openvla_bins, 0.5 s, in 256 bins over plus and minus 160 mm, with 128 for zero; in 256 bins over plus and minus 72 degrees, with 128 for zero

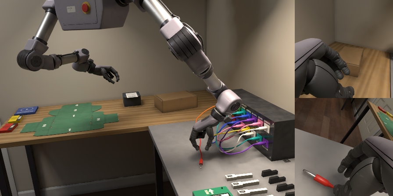R 228 205 1110, 2 97 22, -97 -3 22, 23, tips 15 28 125, 22 66 126, 5 65 126, -11 40 66, -27 38 59. L -189 -104 1556, 65 76 -5, -58 46 -67, 22, tips 15 -28 124, 22 -65 125, 5 -66 125, -11 -40 66, -27 -38 59. Base. Camera 596, -6 -95 -29

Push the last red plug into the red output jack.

128 131 128 128 129 129 60 128 128 128 128 128 128 128 128 128 128 128 128 128 128 128 128 128 128 128 128 128 59 128 128 128 128 128 128 128 128 128 128 128 128 128 128 128 128 128 128
